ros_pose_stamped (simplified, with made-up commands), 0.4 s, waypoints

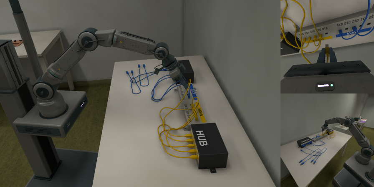R 808 95 162, 54 2 -84, -4 100 -1, 13. Base. Camera 846 -992 816, -21 81 -54, 98 20 -8
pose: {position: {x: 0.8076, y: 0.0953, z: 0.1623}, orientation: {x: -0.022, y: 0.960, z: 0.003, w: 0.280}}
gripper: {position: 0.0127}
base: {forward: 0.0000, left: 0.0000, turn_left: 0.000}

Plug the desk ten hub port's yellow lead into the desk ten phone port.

pose: {position: {x: 0.8271, y: 0.0930, z: 0.0936}, orientation: {x: -0.097, y: 0.929, z: 0.036, w: 0.356}}
gripper: {position: 0.0004}
